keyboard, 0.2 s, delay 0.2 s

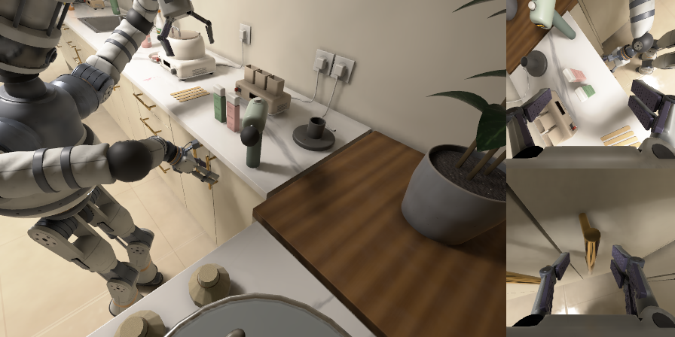R -134 641 698, 64 71 30, 43 -1 -90, 70. L -173 234 795, 32 90 -30, -95 30 -10, 120. Camera 1404, 3 66 75, 100 -5 0

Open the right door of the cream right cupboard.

R> x40
